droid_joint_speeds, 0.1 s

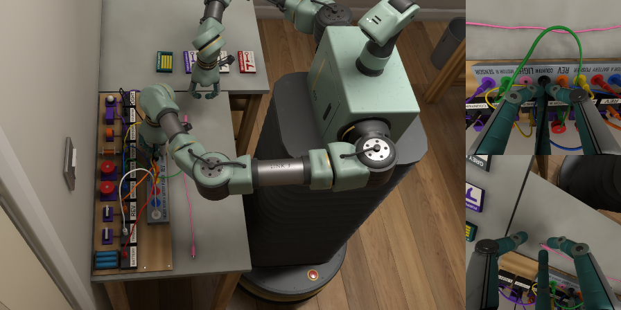R joints 79 51 -90 128 -137 109 135, 382 -229 106, -1 -4 -100, 4 100 -4, 29, tips 0 -37 147, 13 8 147, -13 8 147. L joints 78 2 -90 71 -138 105 156, 541 -38 73, 5 4 -100, -50 87 1, 1, tips 0 12 147, 4 -4 145, -5 -5 146. Torso joints 388. Base. Camera 534 718 1297, -16 -51 -85, -99 10 12

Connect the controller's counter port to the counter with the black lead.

[0.00, -0.01, 0.00, -0.02, 0.01, 0.00, -0.01, 0.79, 0.000, 0.000, 0.000, 0.000, 0.000, 0.000, 0.000, 0.000, 0.000, -0.07, -0.01, -0.01, -0.06, -0.02, -0.07, -0.01, 1.00, 0.000, -0.014, -0.010, -0.021, 0.015, -0.016, 0.015, 0.010, -0.010, 0.000, 0.000, 0.000, 0.00]
